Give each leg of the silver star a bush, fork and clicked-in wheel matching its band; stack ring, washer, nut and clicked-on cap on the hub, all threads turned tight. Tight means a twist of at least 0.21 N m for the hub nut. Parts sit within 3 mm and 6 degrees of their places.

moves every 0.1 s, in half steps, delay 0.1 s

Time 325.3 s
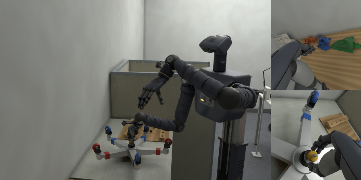C515 R494700661500600500462500592031t515523624i524570625m506569625r490543556l478541551e571678673 L518600551500600500590500544096t515512623i521394624m504394625r487393622l472396602e593580507

Rr500499505l500499504
R499500502500476500500r500499504l500499503
R499500502500436500500l500500502e524502574
R501500503499404502500r500500502l500500503
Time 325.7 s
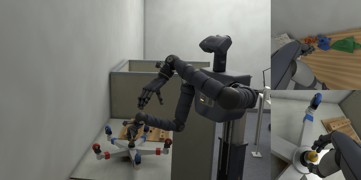C515 R494700661501600500444500583034t515522624i524571625m506572625r490541561l478539555e573678679 L518600551500600500590500544096t515512623i521394624m504394625r487393622l472396602e593580507

R502498501499394502500i499500500r500500502
R502498501500392500500r500500502l501500503e524474629
R500498500498392499500r500500502
R501500498498392499500r500500502
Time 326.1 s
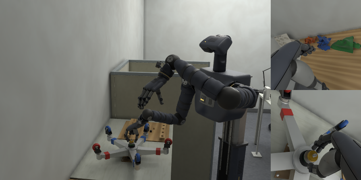C515 R494700661501600501402501519035t515522624i523571625m506572625r490541564l478539559e578673706 L518600551500600500590500544096t515512623i521394624m504394625r487393622l472396602e593580507

R500500500497392501500r500500502l500500501
R500498500497392501500
R499498502497392501500
R499498502498394499500
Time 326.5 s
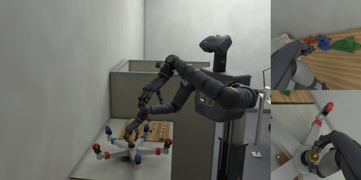C515 R494700661500600501417501444035t515522624i523571625m506572625r490541566l478539560e571656730 L518600551500600500590500544096t515512623i521394624m504394625r487393622l472396602e593580507

R497498501498398499500
R496498500496402500500
R496498500496404500500
R497496501498402499500
